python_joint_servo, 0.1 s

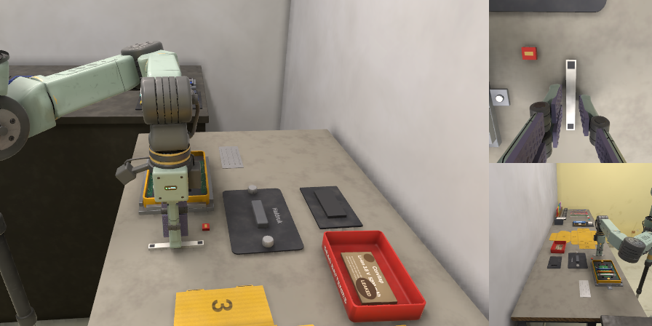R joints -52 94 80 137 80 94 94, 536 -94 30, 0 0 -100, 0 -100 0, 20. Torso joints 614. Base. Camera 566 -630 459, 14 87 -47, 99 -14 3
arm.servo_j([-0.906, 1.638, 1.388, 2.389, 1.390, 1.646, 1.648])
arm.gripper.move(0.020)
torso.move(0.614)
base.move(0.000, 0.000, 0.000)

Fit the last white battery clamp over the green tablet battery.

arm.servo_j([-0.904, 1.634, 1.397, 2.389, 1.398, 1.642, 1.647])
